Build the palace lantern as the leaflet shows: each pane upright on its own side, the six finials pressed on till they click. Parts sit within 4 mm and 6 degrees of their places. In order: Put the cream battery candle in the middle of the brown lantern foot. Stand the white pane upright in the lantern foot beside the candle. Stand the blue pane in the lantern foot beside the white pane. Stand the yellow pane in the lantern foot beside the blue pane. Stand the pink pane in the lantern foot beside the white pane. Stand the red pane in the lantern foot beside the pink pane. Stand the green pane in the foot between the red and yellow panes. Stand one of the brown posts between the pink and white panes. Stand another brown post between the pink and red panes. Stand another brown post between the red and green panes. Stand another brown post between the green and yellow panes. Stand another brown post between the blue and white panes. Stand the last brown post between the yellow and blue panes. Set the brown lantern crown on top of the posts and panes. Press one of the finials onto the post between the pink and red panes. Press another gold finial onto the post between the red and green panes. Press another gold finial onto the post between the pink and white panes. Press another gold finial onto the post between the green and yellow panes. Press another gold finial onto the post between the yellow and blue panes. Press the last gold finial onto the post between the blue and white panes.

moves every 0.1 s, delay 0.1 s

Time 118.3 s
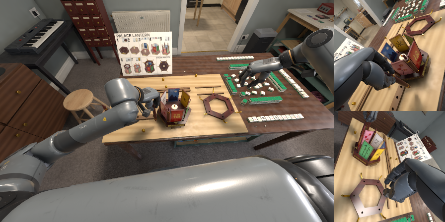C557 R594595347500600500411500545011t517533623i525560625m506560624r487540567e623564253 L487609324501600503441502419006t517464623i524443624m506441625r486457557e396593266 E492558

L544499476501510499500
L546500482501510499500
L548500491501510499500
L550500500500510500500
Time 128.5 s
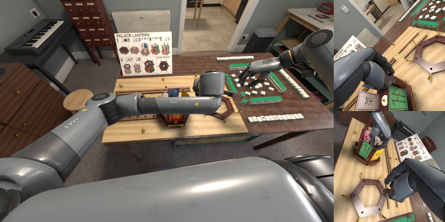C557 R594595347500600500411500545011t517533623i525560625m506560624r487540567e622564253 L538609346498600504487504401005t517463623i524443624m506439624r486457556e446575301 E492558

L484503502
hold
hold
hold
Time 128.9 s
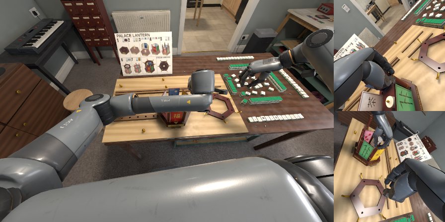C557 R594595347500600501411500545011t517533623i525560625m506560624r487540567e623564253 L534611347498600505487505401005t517463623i524443624m506439624r486457556e443577301 E492558

L499502500
L497503500500500499500
L497504500
L497505500500499499500
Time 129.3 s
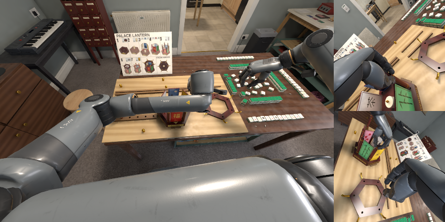C557 R594595347500600500411500545011t517533623i525560625m506560624r487540567e623564253 L533611347499600505487505401005t517463623i524443624m506439624r486457556e442577300 E492558

L498505500
L500505499
L500505499
L500505500
